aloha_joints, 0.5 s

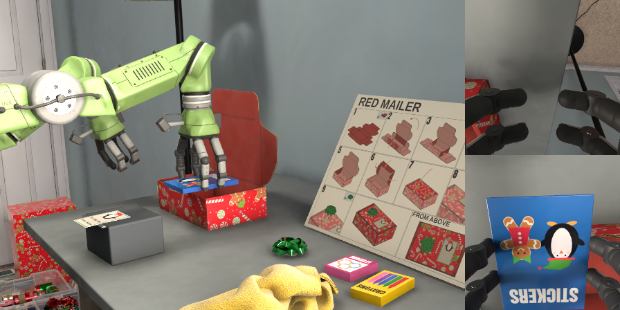R joints -3 17 68 21 50 -135 -35, 603 -168 866, -1 -1 -100, 1 100 -1, 89, tips 19 -53 148, 18 52 147, -18 52 147, -18 -53 147. L joints -12 -14 58 80 41 -129 -31, 541 123 853, 36 2 -93, -5 100 0, 27, tips 18 21 130, 18 -22 130, -18 -21 131, -18 21 131. Torso joints 623. Base. Camera 7 -1347 1169, 49 85 -19, 86 -50 -5
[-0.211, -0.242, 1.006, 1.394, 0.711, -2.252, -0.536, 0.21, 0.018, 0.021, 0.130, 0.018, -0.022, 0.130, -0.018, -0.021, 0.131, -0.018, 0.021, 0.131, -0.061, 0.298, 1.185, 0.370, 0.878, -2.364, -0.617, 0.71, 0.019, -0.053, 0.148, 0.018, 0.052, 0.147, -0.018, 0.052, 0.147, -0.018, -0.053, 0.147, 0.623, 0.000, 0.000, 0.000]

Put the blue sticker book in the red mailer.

[-0.212, -0.244, 1.008, 1.395, 0.713, -2.254, -0.534, 0.21, 0.018, 0.021, 0.130, 0.018, -0.022, 0.130, -0.018, -0.021, 0.130, -0.018, 0.021, 0.130, -0.201, 0.694, 0.793, 0.265, 0.756, -2.176, -0.635, 0.59, 0.019, -0.039, 0.148, 0.018, 0.025, 0.145, -0.018, 0.026, 0.145, -0.018, -0.023, 0.145, 0.623, 0.000, 0.000, 0.000]
